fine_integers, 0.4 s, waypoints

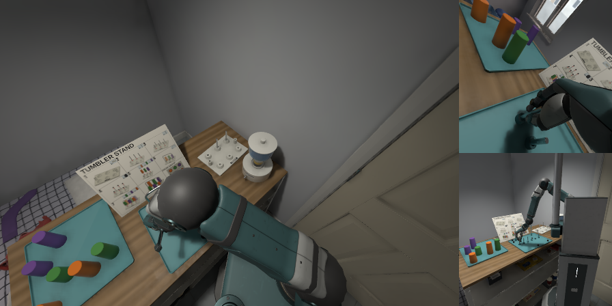R 136 536 67, 0 0 -100, 17 98 -1, 2, tips 15 37 124, 24 54 125, 6 54 125. Base. Camera 13 188 862, 60 12 -79, 20 -98 0
13582,53573,6688,-2731,-31252,85,230,1518,3702,12439,2420,5416,12548,649,5447,12495,0,0,0

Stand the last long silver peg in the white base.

13832,53483,8872,-2804,-31252,80,0,1616,4751,12067,2221,4914,12329,647,5031,12316,-11,1,5
